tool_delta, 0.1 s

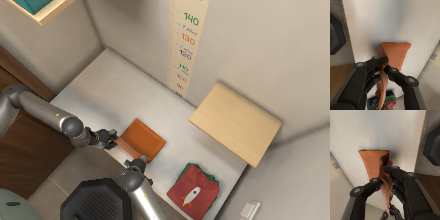R -111 1049 131, 7 90 42, -60 38 -71, 3, tips 0 -8 143, 23 5 145, 0 13 148, -23 5 145. L -249 1050 240, 36 91 20, 55 -38 75, 2, tips 0 6 143, 23 -2 144, 0 -14 148, -23 -7 146. Base. Camera 1176, 1 94 35, 100 -1 0

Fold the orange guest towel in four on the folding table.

R500497501499500500497t500509495i500496498m500489496r500496498 L500503501501500500498t500489495i500500500m500513495r500505498 B500500500
